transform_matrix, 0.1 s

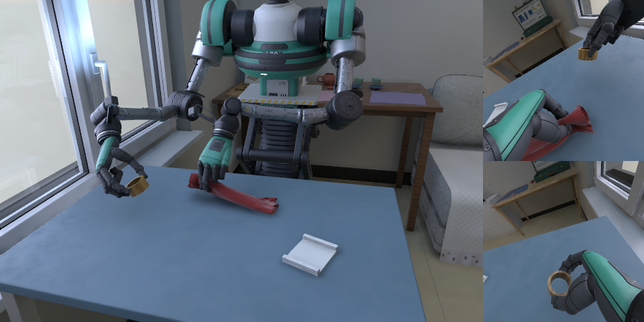R 614 -240 92, 2 78 -62, 92 -26 -29, 45, tips 15 15 124, 24 75 125, 6 75 125, -10 42 56, -22 42 51. L 491 -101 42, 0 -18 -98, -100 -4 0, 2, tips 14 -33 126, 24 -50 126, 6 -50 126, -10 -43 56, -22 -42 51. Base. Camera 1291 264 478, -88 -29 -39, -30 95 -3
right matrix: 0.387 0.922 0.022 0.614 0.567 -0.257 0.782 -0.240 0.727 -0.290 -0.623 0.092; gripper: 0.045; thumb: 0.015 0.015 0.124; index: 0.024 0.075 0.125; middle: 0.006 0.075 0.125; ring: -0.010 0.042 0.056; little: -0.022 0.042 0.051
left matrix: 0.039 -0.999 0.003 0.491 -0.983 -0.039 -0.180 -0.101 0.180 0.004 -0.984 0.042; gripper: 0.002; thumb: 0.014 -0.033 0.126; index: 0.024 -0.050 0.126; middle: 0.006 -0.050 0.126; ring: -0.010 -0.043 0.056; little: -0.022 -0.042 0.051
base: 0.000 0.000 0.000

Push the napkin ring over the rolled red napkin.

right matrix: 0.504 0.862 0.059 0.589 0.406 -0.297 0.864 -0.240 0.762 -0.411 -0.500 0.098; gripper: 0.030; thumb: 0.016 0.033 0.121; index: 0.023 0.067 0.124; middle: 0.006 0.065 0.122
left matrix: 0.038 -0.999 0.007 0.491 -0.963 -0.038 -0.265 -0.100 0.265 0.004 -0.964 0.055; gripper: 0.000; thumb: 0.016 -0.051 0.120; index: 0.022 -0.047 0.124; middle: 0.005 -0.042 0.122; ring: -0.011 -0.043 0.056
